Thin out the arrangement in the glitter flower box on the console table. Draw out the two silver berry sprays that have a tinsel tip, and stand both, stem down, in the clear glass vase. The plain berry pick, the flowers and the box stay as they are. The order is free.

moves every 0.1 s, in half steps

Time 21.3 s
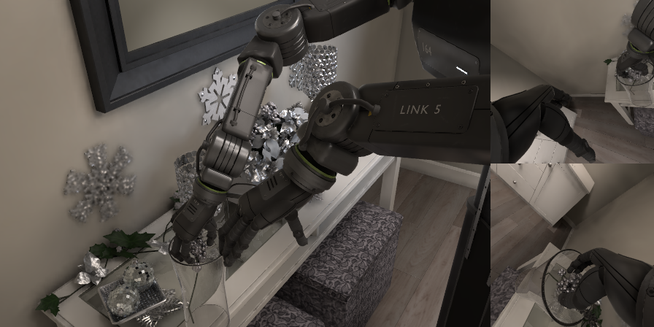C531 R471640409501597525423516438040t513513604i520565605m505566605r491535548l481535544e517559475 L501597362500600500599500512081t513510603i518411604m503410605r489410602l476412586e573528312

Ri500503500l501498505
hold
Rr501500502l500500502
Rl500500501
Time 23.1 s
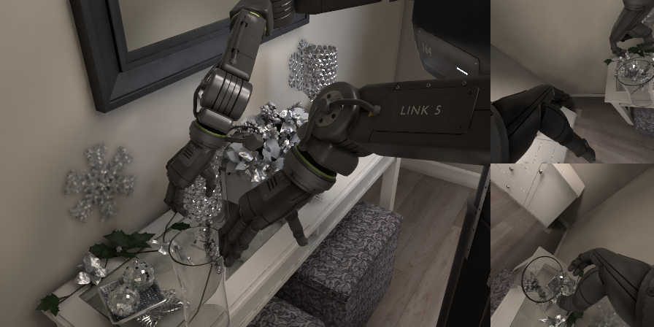C531 R472614412501597524421515441044t513511604i520567605m506567605r492534555l482533550e513543485 L501597362500600500599500512081t513510603i518411604m503410605r489410602l476412586e573528312

R526474607494538503500e504478599
R530488623495542505500e509482602
R533494628495544505500e517488605 Le498496500
R533496628495544505500e523494604
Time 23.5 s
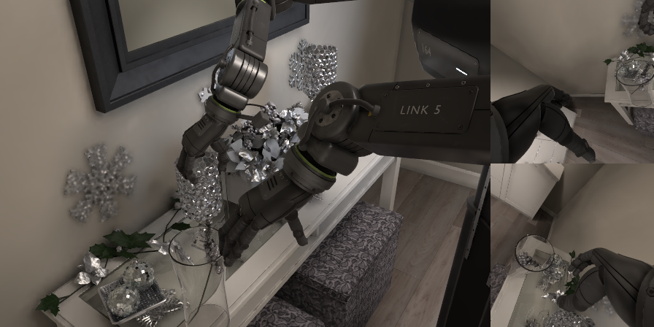C531 R477610433503598519408510462044t513511604i520567605m506567605r492534555l482533550e514540502 L501597362500600500599500512081t513510603i518411604m503410605r489410602l476412586e573528312

R533498628495546505500e529496601
R533500628495546505500e534498598
R533498628495546505500e538484593
R533498628494546503500e541480587
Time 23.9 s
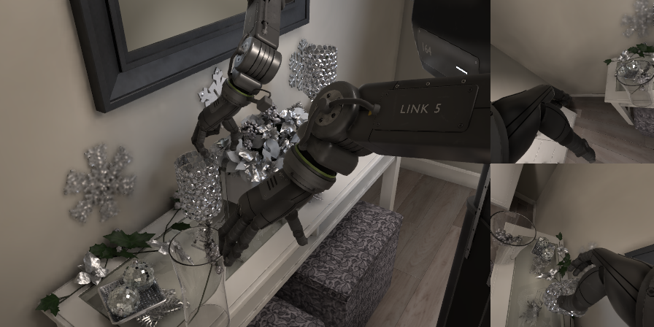C531 R482610454504599514401506487044t513511604i520567605m506567605r492534555l482533550e519539519 L501597362500600500599500512081t513510603i518411604m503410605r489410602l476412586e573527312

R533498628494546503500e549486589
R533498626495544505500e555492588
R533498626495544505500
R533498626495544505500
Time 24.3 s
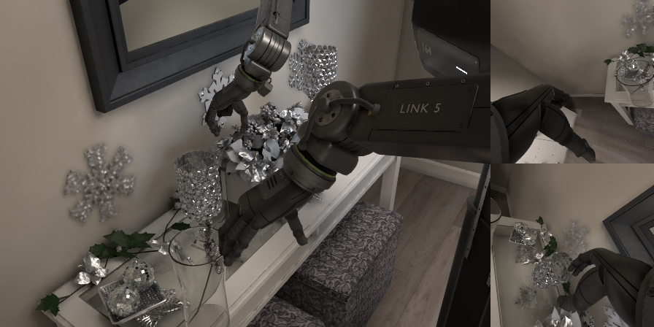C531 R487609474504599509401503512044t513511604i520567605m506567605r492534555l482533550e528537534 L501597362500600500599500512081t513510603i518411604m503410605r489410602l476412586e573527312

R533498628495546505500
R533498628495546505500
R533500628495546505500e585500571
R533504626495546505500
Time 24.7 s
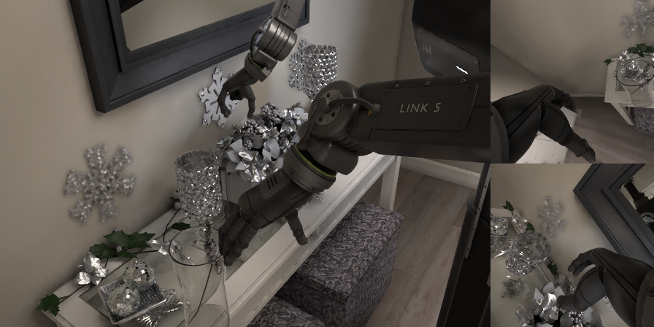C531 R492609493503600505406501534044t513511604i520567605m506567605r492534555l482533550e542538548 L501597363500600500599500512081t513510603i518411604m503410605r489410602l476412586e573527312

R532512620495544505500
R531518614495540505500
R526522597495534505500
R521518576497528505500
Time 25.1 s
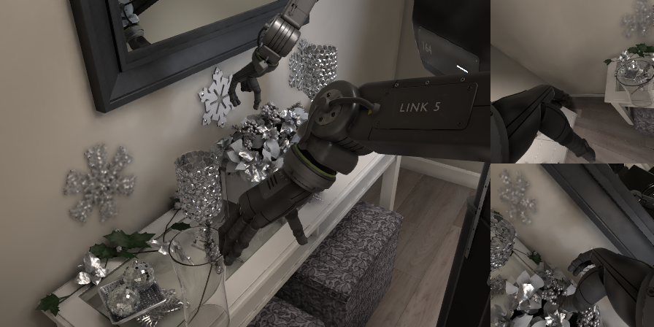C531 R496611512501600501417500555044t513511604i520567605m506567605r492534555l482533550e556538556 L501597363500600500599500512081t513510603i518411604m503410605r489410602l476412586e572527312

R514514550498518502500
R509506527
R504502512500504500500
hold
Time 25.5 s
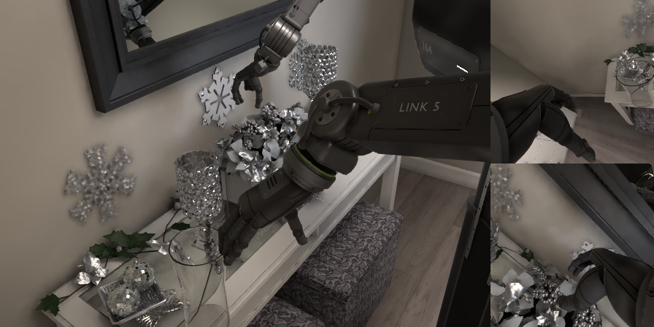C531 R498613519500600500421500562044t513511604i520567605m506567605r492534555l482533550e561539558 L501597363500600500599500512081t513510603i518411604m503410605r489410602l476412586e572527312

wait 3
R504498497
hold
hold
R502498498
hold
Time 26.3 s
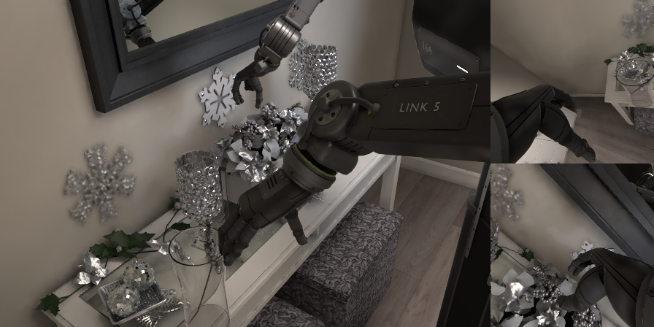C531 R498613518500600500421500562044t513511604i520567605m506567605r492534555l482533550e560539558 L501597363500600500599500512081t513510603i518411604m503410605r489410602l476412586e572527312

hold
hold
R502512500t500495500i500506500m500506500
R502526500t500492500i500508500m500508500
R504544499
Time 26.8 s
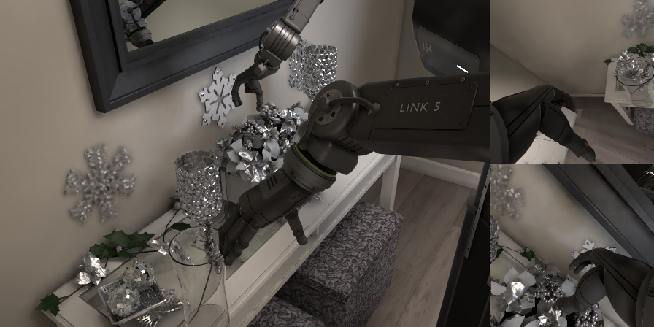C531 R498616518500600500421500562055t512506604i520574605m506573605r492534555l482533550e560539558 L501597363500600500599500512081t513510603i518411604m503410605r489410602l476412586e572527312

R504554499
R504562499
R504562499
R504554499
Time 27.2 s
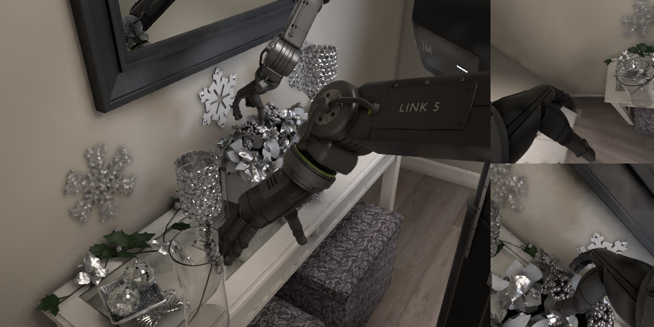C531 R498626518500600500421500562060t512503604i520575605m506575605r492534555l482533550e556542556 L501597363500600500599500512081t513510603i518411604m503410605r489410602l476412586e572527312

R502542500
R502526500
hold
hold
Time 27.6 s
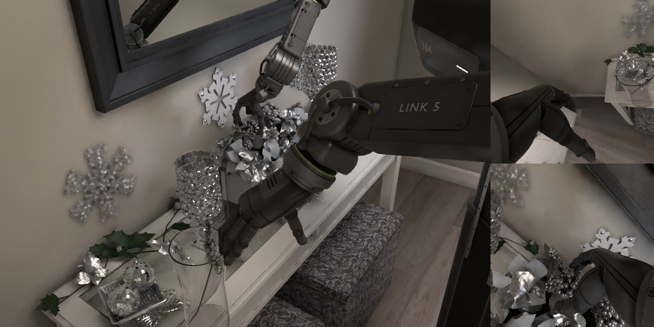C531 R498631518500600500421500562060t512503604i520575605m506575605r492534555l482533550e554544555 L501597363500600500599500512081t513510603i518411604m503410605r489410602l476412586e572527312

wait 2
Rt500507500i500494500m500495500
hold
Ri500494500m500495500
Rt500505500i500494500m500495500
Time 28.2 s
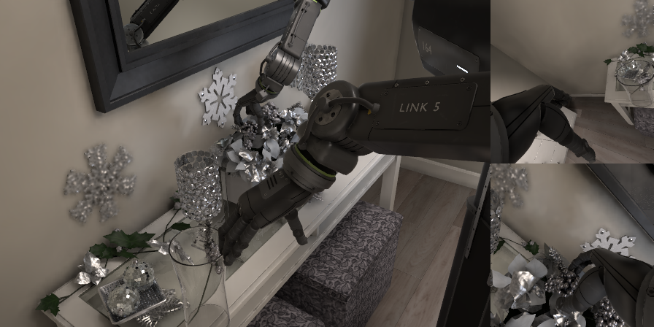C531 R498631518500600500421500562048t513509604i520570605m506571605r492534555l482533550e554544555 L501597363500600500599500512081t513510603i518411604m503410605r489410602l476412586e572527312

Rt500505500i500495500m500495500
Ri500495500m500495500
Rt500504500i500501500m500501500
Rt500499500i499500500m500499500
R504500499t500505500i499497500m500496499l500500499
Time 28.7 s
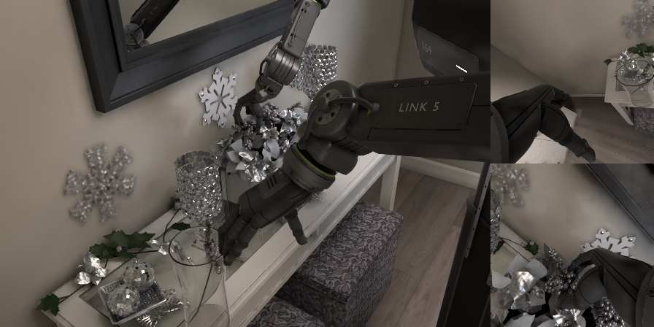C531 R498631518500600500421500562042t513513604i520568605m506569606r492534555l482533550e554544555 L501597363500600500599500512081t513510603i518411604m503410605r489410602l476412586e572527312

Rt501510499i499493500m499492499r500500498l500500498
Rt501515498i499491499m499491498
Rr500500497l501500498
Rt501514497i499491499m500491498l501500498
Rr500500498
Rr500500498l500500498
Rr500500498l500500498
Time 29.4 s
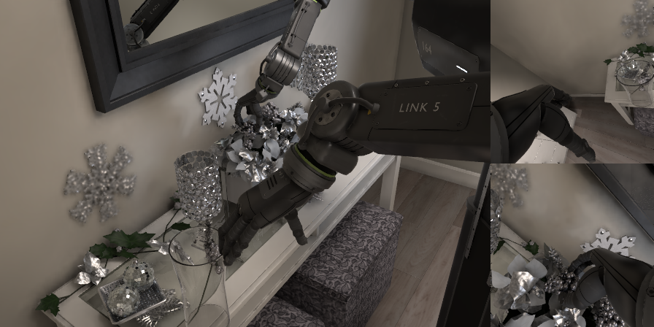C531 R498631518500600500421500562039t513515604i520566605m505567605r492533551l482533546e554544555 L501597363500600500599500512081t513510603i518411604m503410605r489410602l476412586e572527312

hold
Rr500500498l500500498
R504496499
R502484498
R499468496
R497454494r500501499l500501499
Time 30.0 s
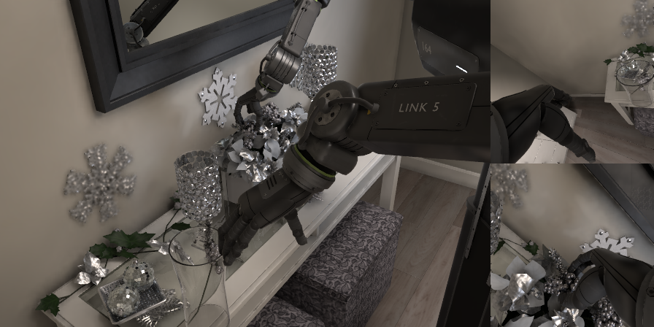C531 R498630518500600500421500562038t513515604i520565605m505566605r492533549l482533544e554544555 L501597363500600500599500512081t513510603i518411604m503410605r489410602l476412586e572527312

R497448492
R497442492
R497442492
R494436489t500515497r499501499l500501499
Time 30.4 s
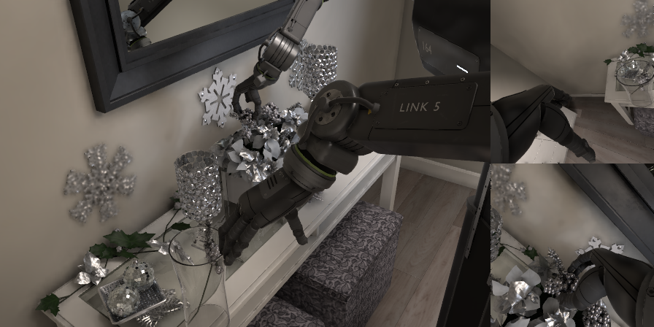C531 R497620517500600500421500562038t513515604i520565605m505566605r492534548l482534543e557541556 L501597363500600500599500512081t513510603i518411604m503410605r489410602l476412586e572527312

R494430487502500500500
R494424487502496500500
R498416486500492500500
R506400487500480500500r500501500
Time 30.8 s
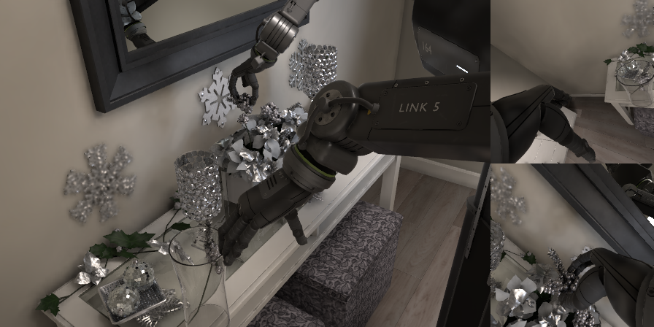C531 R496608515500600500420500560038t512515604i520565605m505566605r491535547l482535543e559539558 L501597363500600500599500512081t513510603i518411604m503410605r489410602l476412586e572527312

R514382489500470500500
R521370490500460500500
R522368488500458500500
R514394473500466500500
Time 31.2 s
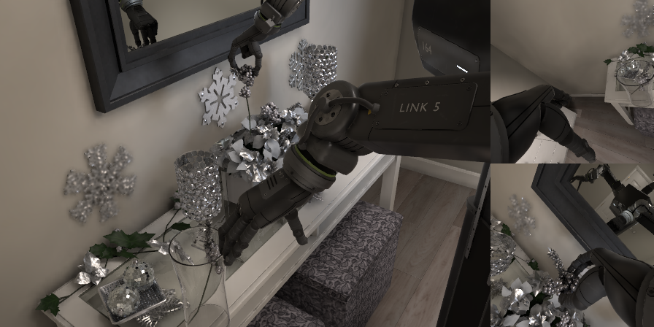C531 R498587513500600500410500544038t512515604i520565605m505566605r491536547l482535542e568535561 L501597363500600500599500512081t513510603i518411604m503410605r489410602l476412586e572527312

R503426457500476500500
R493450446498484500500
R486468425498490500500e435434472
R478482402498496500500e400412450
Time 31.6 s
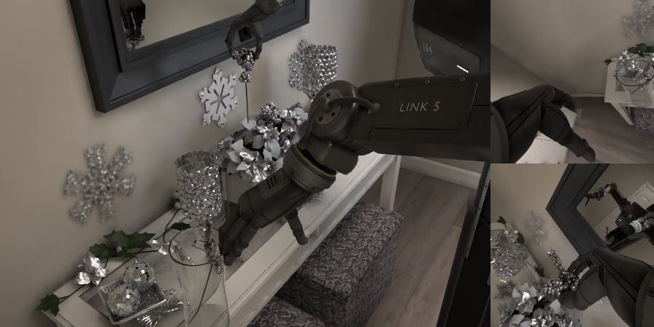C531 R497577504500600499405500533038t512515604i520565605m505566605r491536547l482535542e564531560 L501597363500600500599500512081t513510603i518411604m503410605r489410602l476412586e572527312

R471492383e376404425
R467500372498504500500e369408404
R465504364496504501500e375404383
R463504362494504503500e387414369
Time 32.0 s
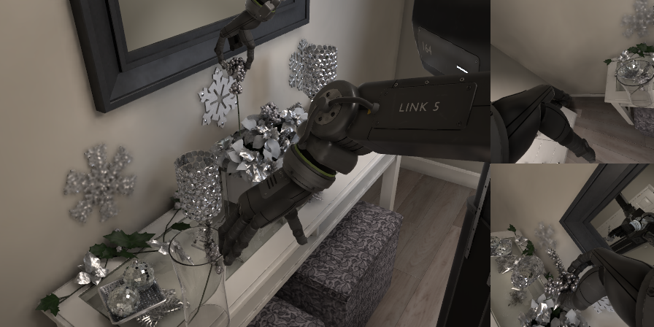C531 R492577484500600499406500534038t512515604i520565605m505566605r491536547l482535542e543515545 L501597363500600500599500512081t513510603i518411604m503410605r489410602l476412586e572527312

R465504362e402424358
R465504362494502503500e415444354
R465504362e427462354
R465504362494502503500e443468351
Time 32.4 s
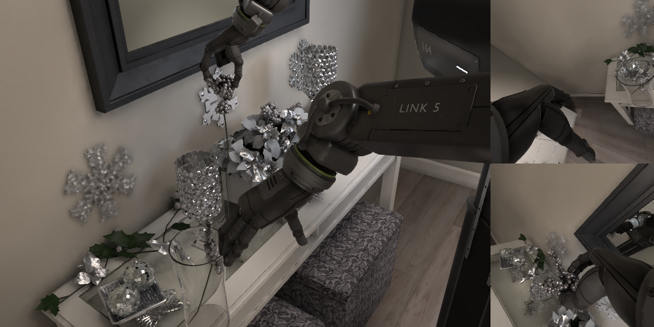C531 R485578461499600497406500535038t512515604i520565605m505566605r491536547l482535542e528503521 L501597362500600500599500512081t513510603i518411604m503410605r489410602l476412586e572527312

R465504362494502503500e452484356
R463504362494504503500e459502361
R463504362e466516368
R463504362494502501500e473528371
